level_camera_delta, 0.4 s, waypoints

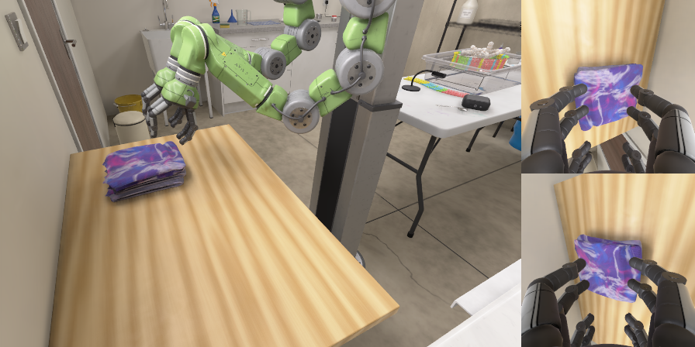R -303 353 813, -41 89 -21, 80 46 39, 61, tips 18 -39 146, 18 38 146, -18 38 146, -18 -38 146. L -250 354 705, -41 89 -20, -80 -46 -39, 61, tips 18 39 147, 18 -38 147, -18 -38 146, -18 38 146. Base. Camera 518, 1 57 82, 100 -1 0

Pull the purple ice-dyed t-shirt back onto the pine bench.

R466499484507500488483t500502501i500497500m500497500r500503500 L466499483507500488483t500497500i500503500m500503500r500497500 B500500500
